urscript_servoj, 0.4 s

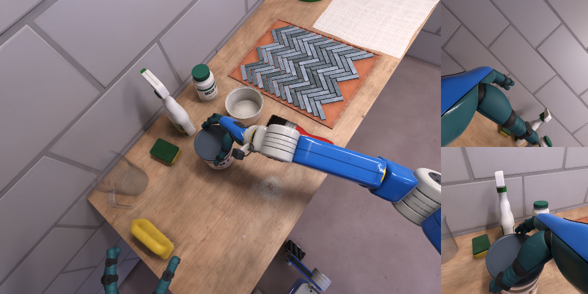R joints 30 43 -20 94 -145 48 -103, 716 -223 130, 40 62 -68, 86 -50 6, 96, tips 16 -14 122, 21 105 124, 4 113 122. L joints 17 16 -22 132 -9 -55 117, 574 40 302, 62 -79 -1, -79 -62 0, 96, tips 15 12 123, 21 -106 124, 4 -106 125. Torso joints 661. Camera 455 -131 690, 37 -16 -91, -71 -68 -17
servoj([0.5251, 0.7559, -0.3454, 1.6402, -2.5246, 0.8445, -1.8043]) # right
rq_move(0) # right
set_thumb([0.016, -0.014, 0.122]) # right
set_index([0.021, 0.105, 0.124]) # right
set_middle([0.004, 0.113, 0.122]) # right
servoj([0.3045, 0.2738, -0.3873, 2.2990, -0.1652, -0.9661, 2.0348]) # left
rq_move(0) # left
set_thumb([0.015, 0.012, 0.123]) # left
set_index([0.021, -0.106, 0.124]) # left
set_middle([0.004, -0.106, 0.125]) # left
set_torso([0.661])

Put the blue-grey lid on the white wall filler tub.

servoj([0.5161, 0.7486, -0.3520, 1.6307, -2.5346, 0.8272, -1.8052]) # right
rq_move(10) # right
set_thumb([0.015, -0.007, 0.125]) # right
set_index([0.021, 0.104, 0.124]) # right
set_middle([0.004, 0.105, 0.124]) # right
